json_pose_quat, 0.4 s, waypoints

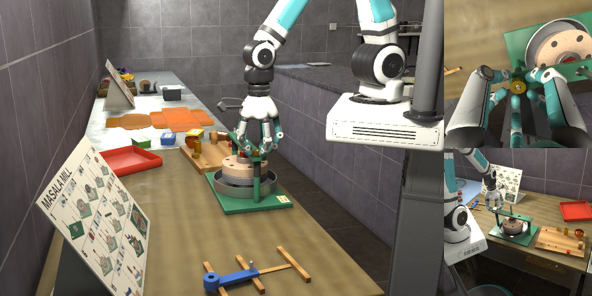R 340 239 1028, 0 0 -100, -52 -86 0, 43, tips 0 -31 147, 30 -5 147, 12 26 145, -20 19 145, -29 -9 145. Base. Camera 11 1288 1375, 37 -88 -30, -92 -38 -1
{"arm": {"position": [0.340, 0.239, 1.028], "rotation": [0.000, -0.964, 0.268, 0.001], "gripper": 0.043, "thumb": [0.000, -0.031, 0.147], "index": [0.030, -0.005, 0.147], "middle": [0.012, 0.026, 0.145], "ring": [-0.020, 0.019, 0.145], "little": [-0.029, -0.009, 0.145]}, "base": [0.000, 0.000, 0.000]}

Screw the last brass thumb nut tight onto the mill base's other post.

{"arm": {"position": [0.362, 0.231, 1.081], "rotation": [0.000, -0.969, 0.246, 0.000], "gripper": 0.053, "thumb": [0.000, -0.035, 0.147], "index": [0.033, -0.010, 0.147], "middle": [0.020, 0.028, 0.146], "ring": [-0.021, 0.027, 0.146], "little": [-0.033, -0.010, 0.147]}}
